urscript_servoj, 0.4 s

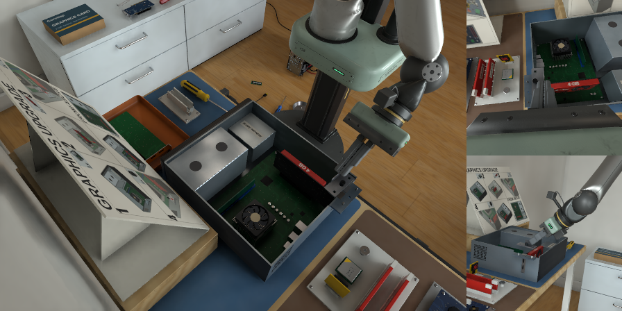R joints -24 31 30 110 -86 47 -64, 522 351 138, 71 -3 -71, -4 -100 0, 1. Torso joints 470. Camera 961 449 693, -44 -39 -81, -71 70 5
servoj([-0.4192, 0.5475, 0.5233, 1.9135, -1.5091, 0.8152, -1.1143])
rq_move(253)
set_torso([0.470])

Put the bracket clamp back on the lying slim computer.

servoj([-0.4595, 0.5818, 0.5248, 1.8992, -1.5396, 0.8221, -1.0935])
rq_move(255)
